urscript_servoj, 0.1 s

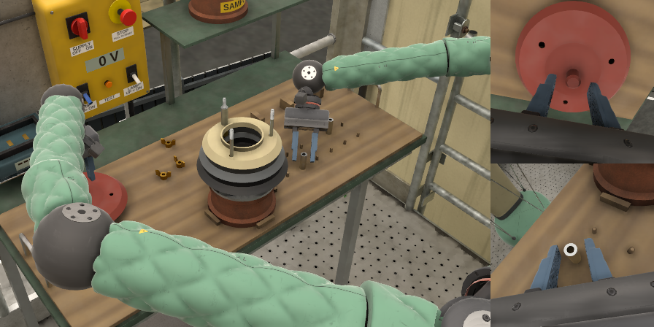R joints 85 41 -97 91 -46 79 -95, 741 -110 48, -53 53 -67, 71 71 0, 34. L joints 104 41 -117 72 105 -77 26, 956 393 102, 0 0 -100, 0 100 0, 44. Torso joints 524. Base. Camera -57 746 1043, 58 -48 -66, -63 -78 1
servoj([1.4780, 0.7233, -1.6917, 1.5892, -0.7991, 1.3769, -1.6500]) # right
rq_move(176) # right
servoj([1.8140, 0.7215, -2.0341, 1.2487, 1.8397, -1.3414, 0.4600]) # left
rq_move(153) # left
set_torso([0.524])
set_base([0.000, 0.000, 0.0000])

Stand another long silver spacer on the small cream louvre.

rq_move(255) # right
